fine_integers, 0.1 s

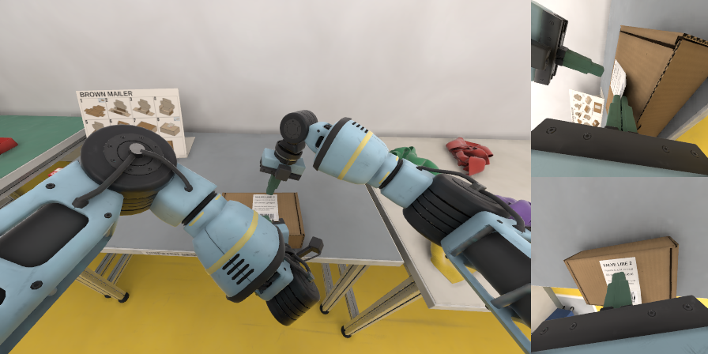R 583 -16 119, -6 30 -95, 0 -95 -30, 0. L 492 -1 93, 92 21 -34, -34 1 -94, 0. Base. Head 0 42. Camera 198 0 516, 74 0 -67, 0 -100 0
58283,-1556,11909,-28313,-132,785,0,49211,-111,9270,-15146,13171,-8376,14,0,0,0,-17,7311

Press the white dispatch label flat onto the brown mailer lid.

58280,-658,9809,-28301,-130,732,41,49212,-11,9071,-15156,13173,-8369,45,-4,5,0,-22,7309
